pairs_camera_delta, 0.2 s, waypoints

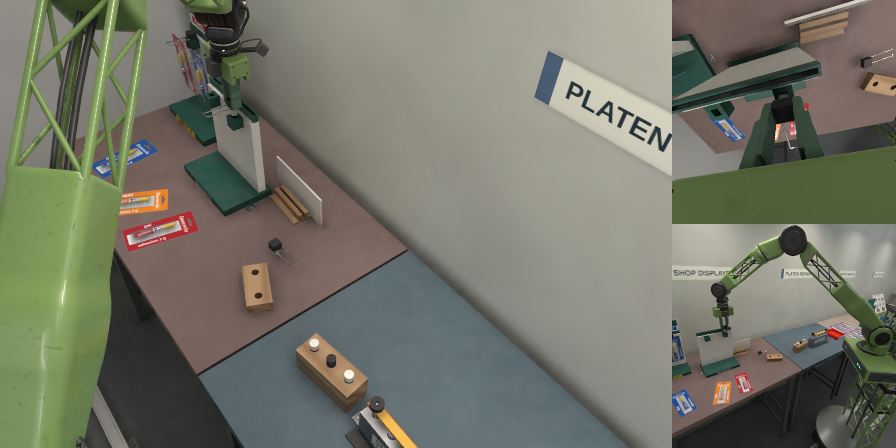R -235 -271 1319, -2 70 71, 60 58 -56, 22. Base. Camera 1844, 1 -70 -72

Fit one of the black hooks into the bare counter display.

position x=+0 y=+3 z=+3 grip=-21 | base forward=+0 left=+0 turn_left=+0.0
